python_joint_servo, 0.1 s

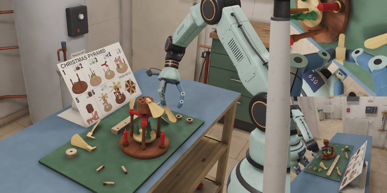R joints 29 36 90 28 76 53, 426 -129 131, -17 55 -82, -16 -84 -53, 41, tips 0 -13 146, 9 10 147, -52 30 147. Torso joints 274. Base. Camera -161 903 738, 50 -75 -44, -83 -56 2
arm.servo_j([0.502, 0.630, 1.576, 0.488, 1.320, 0.921])
arm.gripper.move(0.041)
arm.move_thumb(0.000, -0.013, 0.146)
arm.move_index(0.009, 0.010, 0.147)
arm.move_middle(-0.052, 0.030, 0.147)
torso.move(0.274)
base.move(0.000, 0.000, 0.000)

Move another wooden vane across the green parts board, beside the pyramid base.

arm.servo_j([0.529, 0.699, 1.533, 0.522, 1.341, 0.897])
arm.gripper.move(0.026)
arm.move_thumb(0.000, -0.010, 0.145)
arm.move_index(0.007, 0.004, 0.145)
